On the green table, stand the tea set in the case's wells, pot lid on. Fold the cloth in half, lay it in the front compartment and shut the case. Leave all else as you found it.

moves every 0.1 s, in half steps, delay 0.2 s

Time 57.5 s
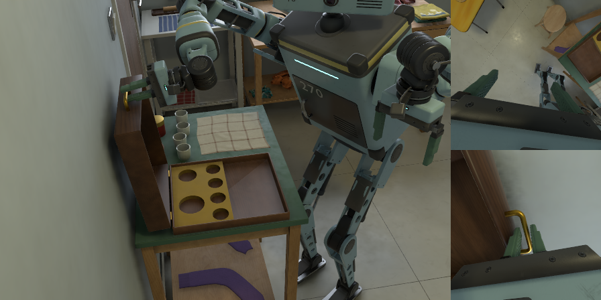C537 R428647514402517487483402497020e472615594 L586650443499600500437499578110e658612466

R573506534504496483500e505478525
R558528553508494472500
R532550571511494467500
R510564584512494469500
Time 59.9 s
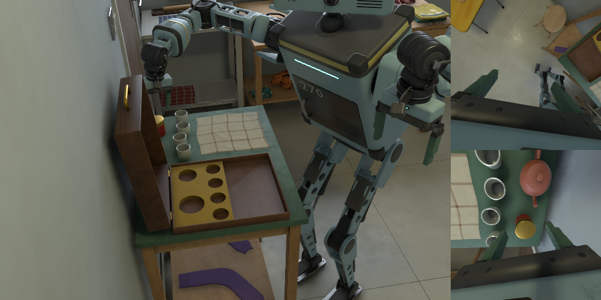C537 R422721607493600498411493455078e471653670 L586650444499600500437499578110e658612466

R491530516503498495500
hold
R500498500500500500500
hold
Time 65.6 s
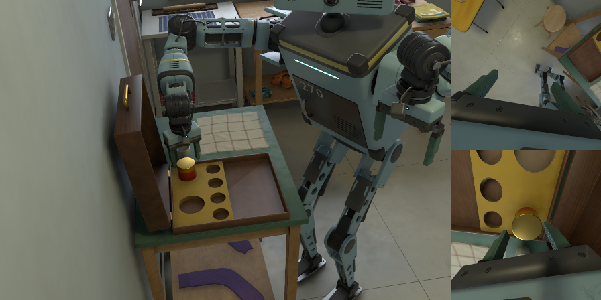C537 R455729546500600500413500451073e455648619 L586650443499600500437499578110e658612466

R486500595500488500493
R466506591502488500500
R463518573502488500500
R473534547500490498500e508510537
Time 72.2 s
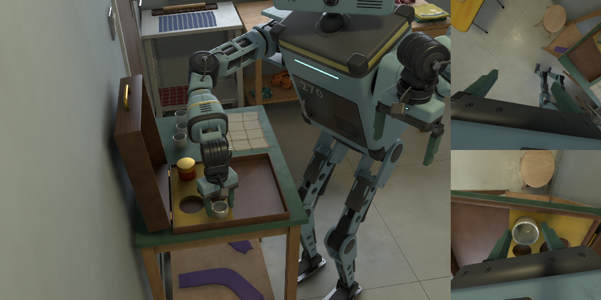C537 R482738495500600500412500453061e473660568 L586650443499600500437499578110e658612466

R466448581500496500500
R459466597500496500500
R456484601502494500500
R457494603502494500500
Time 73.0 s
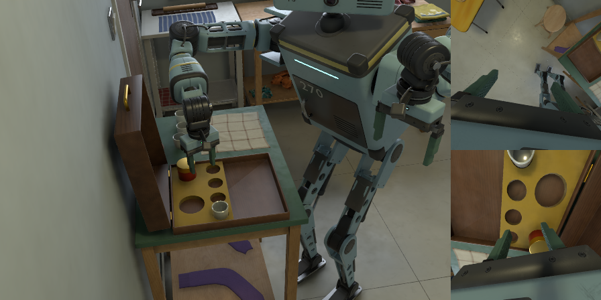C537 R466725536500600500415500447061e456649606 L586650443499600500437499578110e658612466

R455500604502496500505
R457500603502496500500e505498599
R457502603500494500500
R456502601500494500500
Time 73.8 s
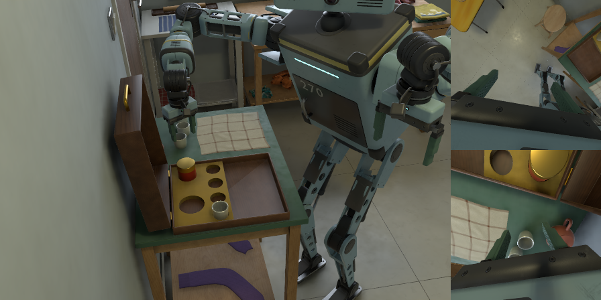C537 R447727581500600499420500441066e461652652 L586650444499600500437499578110e658611466

R481536545
R492522520
R497506505
hold
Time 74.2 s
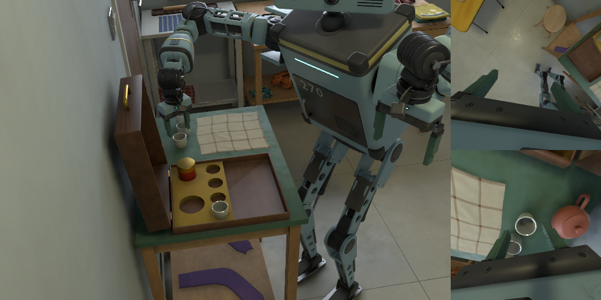C537 R444733589500600500420500440066e465655660 L586650443499600500437499578110e658611466

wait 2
R500522500
R500542500e494504489
R500548500
R498536498
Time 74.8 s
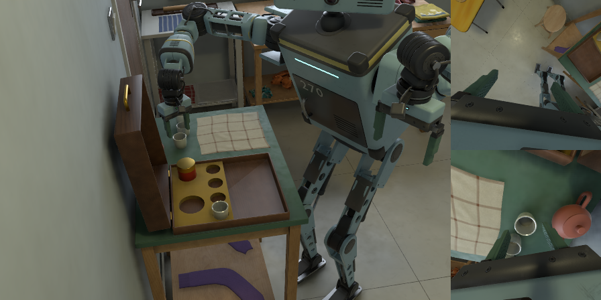C537 R444736589500600500420501440066e464656659 L586650443499600500437499578110e658612466

R500520500
hold
hold
R500500500500500500476
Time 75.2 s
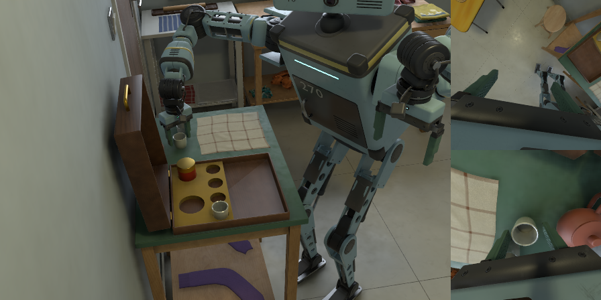C537 R444743589500600500420500440066e463657657 L586650443499600500437499578110e658612466

hold
hold
hold
R500496498
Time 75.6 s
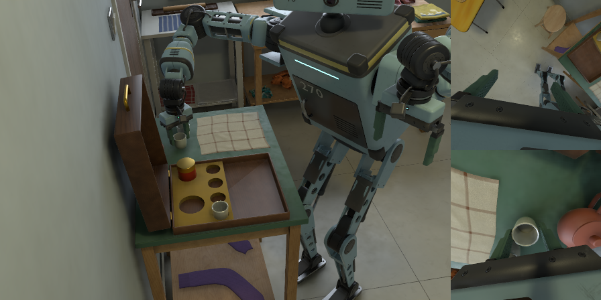C537 R444743589500600500420500440048e463657657 L586650443499600500437499578110e658612466

R505472493
R513448483
R532446458
R551458434
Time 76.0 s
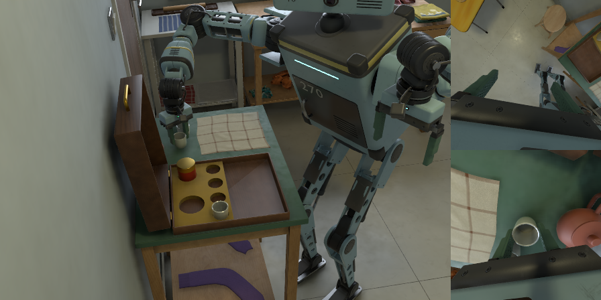C537 R445737588500600500420500440048e463656658 L586650444499600500437499578110e658612466

R561474420e475480430
R564488415500500500500e474480418
R564494415
R564500417
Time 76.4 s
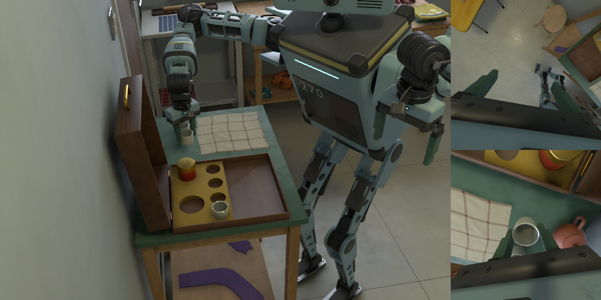C537 R455731573500600501420500440048e458652644 L586650443499600500437499578110e658612466

R564498415
R562500415e493494399
R557500410
R552500409
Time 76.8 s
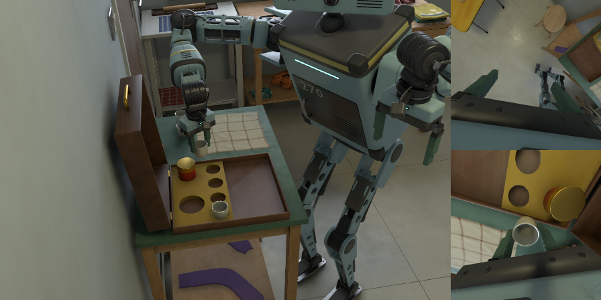C537 R471730552500600500420500440048e455651624 L586650444499600500437500578110e658612466

R547498404
R536500400
R519502398e526504402
R507504398
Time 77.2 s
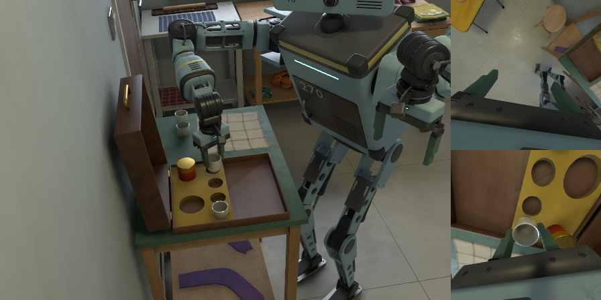C537 R480730531500600501420501440048e457652601 L586650444499600500437500578110e658612466

R499512416
R495520440
R495514468
hold
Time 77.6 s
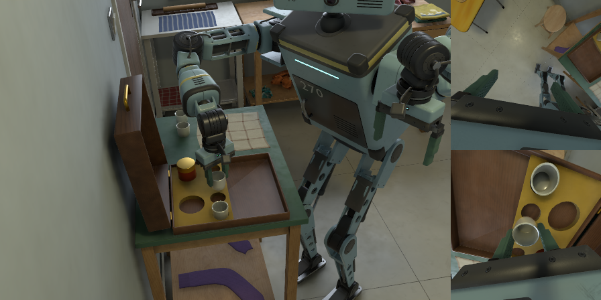C537 R481732514501600501420501440048e463655585 L586650443499600500437499578110e658612466

hold
hold
R498518500
R498534500
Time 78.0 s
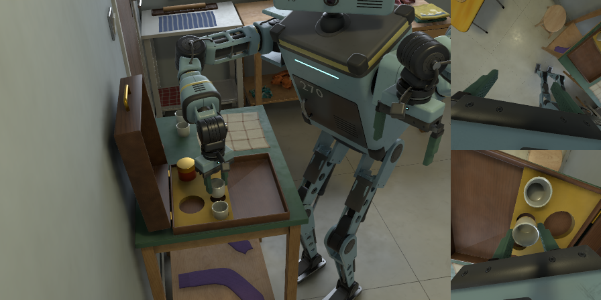C537 R480734512500600500420500440048e463655584 L586650444499600500437499578110e658612466

R500538500
R500528500
R500518500
hold
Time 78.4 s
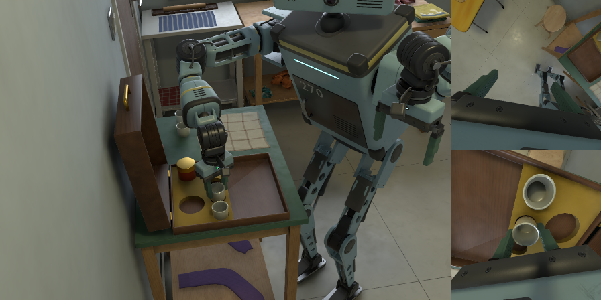C537 R480741512500600500420500439048e464660583 L586650443499600500437499578110e658612466

hold
hold
R500502502500500500513
hold
hold
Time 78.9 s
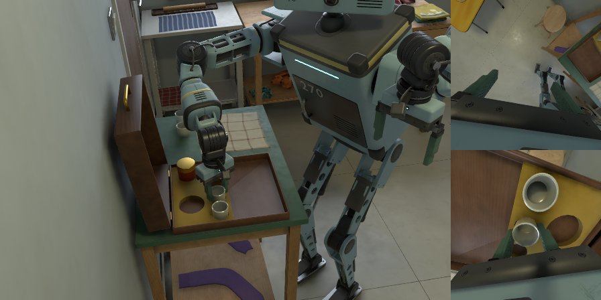C537 R480741512500600500420500440049e464660583 L586650444499600500437499578110e658612466

hold
R498482502
R498454509
R496440531
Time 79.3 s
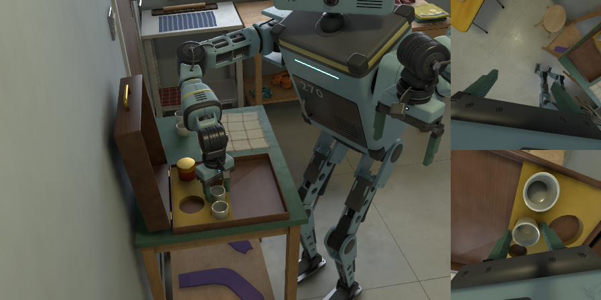C537 R480741512500600500420500440061e463659583 L586650443499600500437499578110e658612466

R494448569
R490466598
R489482611e472474598
R487492613
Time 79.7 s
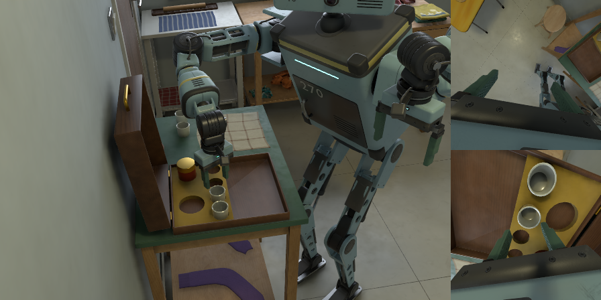C537 R479730522500600500420500440061e458652597 L586650443499600500437499578110e658612466

R487498611
R481500610
R474502608
R468500607e509502617
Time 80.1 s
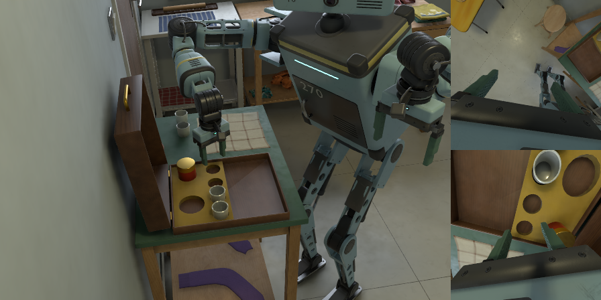C537 R476728550500600499420500440061e455650621 L586650443499600500437499578110e658612466

R463500606e518500615
R456500599502500500505
R449500597
R443502596
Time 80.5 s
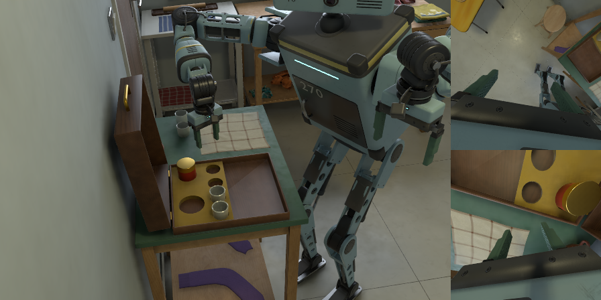C537 R469728570500600499420500440061e459651646 L586650444499600500437499578110e658612466

R438500593
R436502591500500500500
R435506589
R443516580
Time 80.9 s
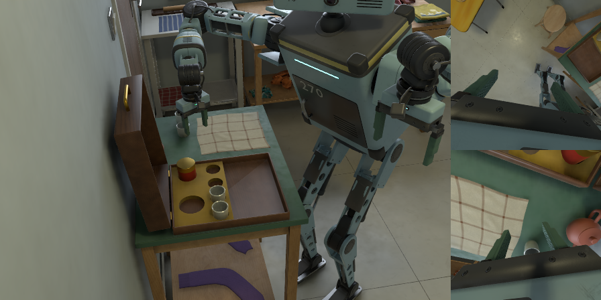C537 R455728594500600500420500440066e469655668 L586650444499600500437499578110e658612466

R454524561
R471522537
R487510517
hold
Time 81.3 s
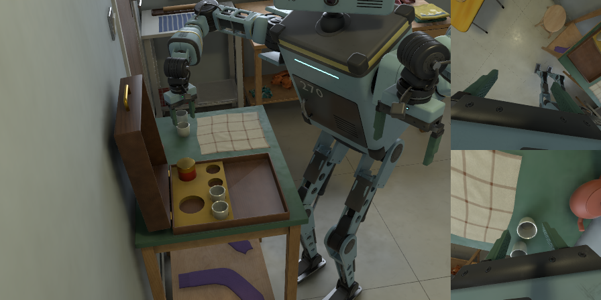C537 R446732607500600500420500440066e476658676 L586650444499600500437499578110e658612466

hold
hold
hold
R502522498
R502544498
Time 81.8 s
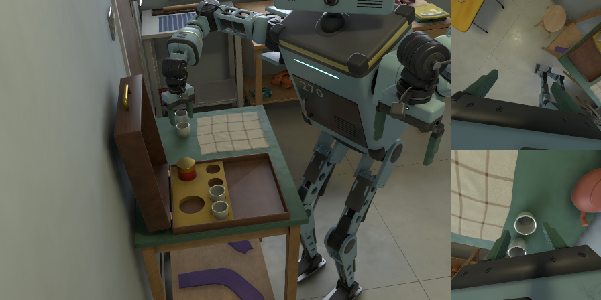C537 R445733608500600500420500440066e476659676 L586650443499600500437499578110e658612466

R500548500
R500538500
R500522500
hold
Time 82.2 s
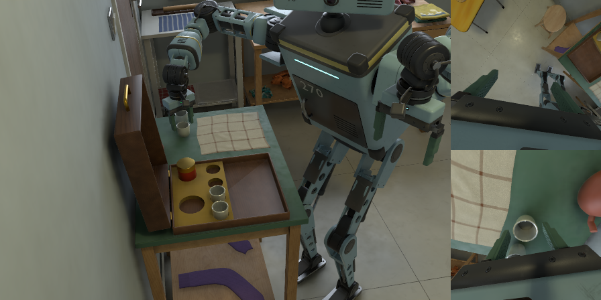C537 R445742608500600500420500440066e474659674 L586650443499600500437499578110e658612466

hold
R500500500500500500476
R500500500
hold
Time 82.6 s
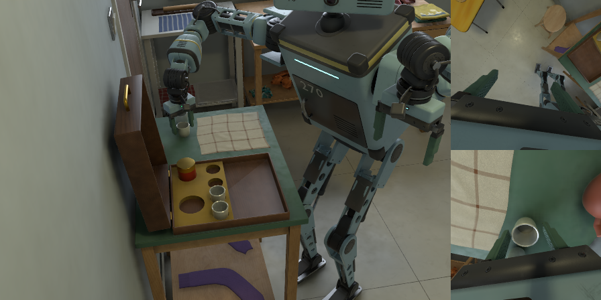C537 R445743608500600500420500440066e474660674 L586650443499600500437499578110e658612466

hold
R500494500
R503472495
R509448486
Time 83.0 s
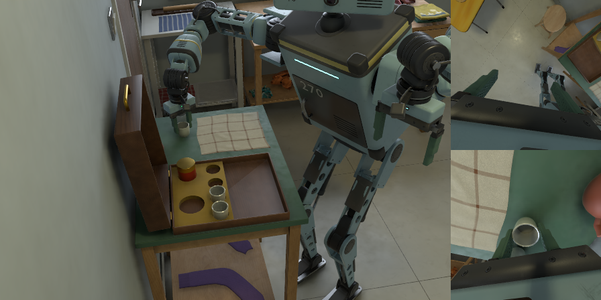C537 R445743608500600500420500440049e474660674 L586650443499600500437499578110e658612466

R524444460e487482488
R541456434e472476463
R550472420
R553488415
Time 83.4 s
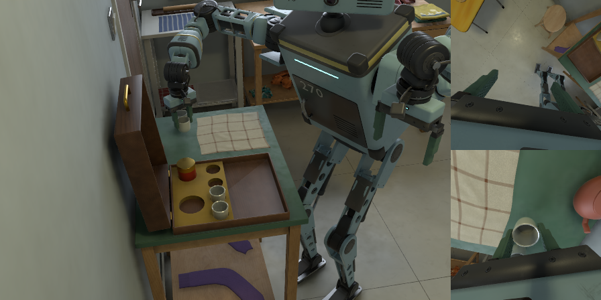C537 R450732600500600500420500440049e472656671 L586650444499600500437499578110e658612466

R553496411
R550500410e458484407
R548500408e462480400
R545500406e468484396
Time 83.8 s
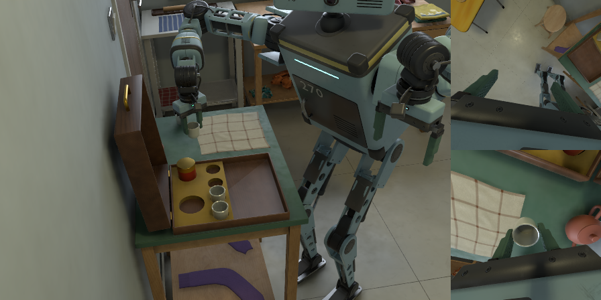C537 R461730580500600501420500440049e462653654 L586650444499600500437500578110e658611466

R539500406e475492393
R535498405e483494393
R532498401
R530502402
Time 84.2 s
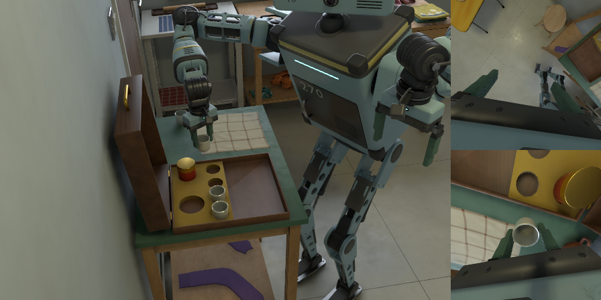C537 R469730562500600500420500440049e456650631 L586650443499600500437499578110e658612466

R528504402
R525504405
R522512422500500502500
R516518441e513506436
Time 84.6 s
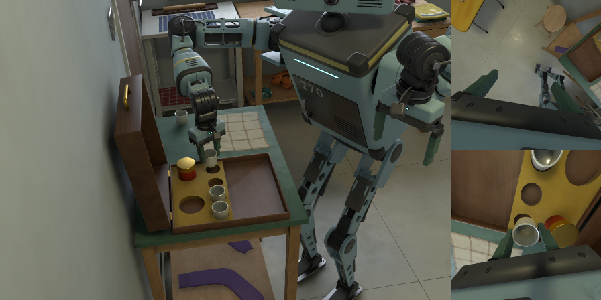C537 R475731540501600500420501440049e456652608 L586650443499600500437499578110e658612466

R507512468
hold
hold
hold
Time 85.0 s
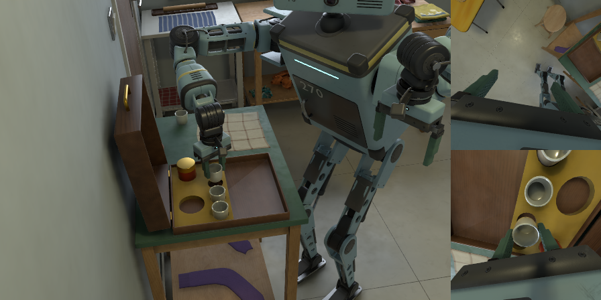C537 R478733529500600501420500440049e458653599 L586650443499600500437499578110e658612466

R498518500
R498536500
R498540502
R500530502
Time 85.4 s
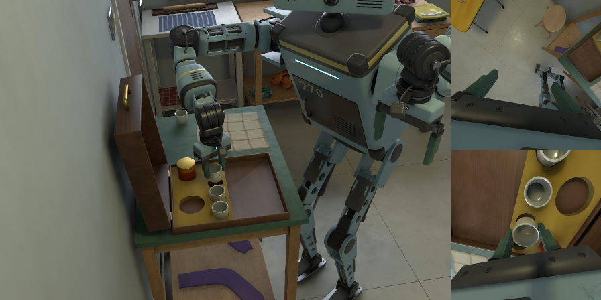C537 R478737530500600501420500440049e458655599 L586650443499600500437499578110e658612466

R500516500
hold
hold
R500500500500500500512
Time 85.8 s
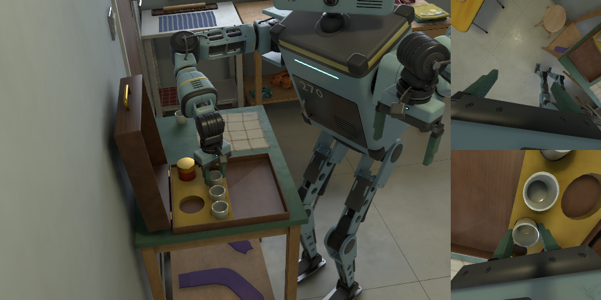C537 R478741530500600500420500440049e458657598 L586650444499600500437499578110e658612466

hold
hold
hold
R500496500
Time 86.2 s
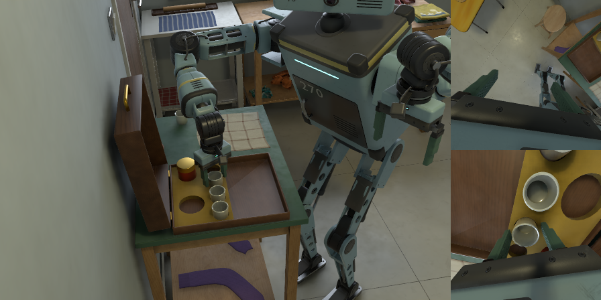C537 R478741530500600500420500439061e458657598 L586650443499600500437499578110e658612466

R499472504
R497448513
R491444543
R481456576
R477474593e488478597
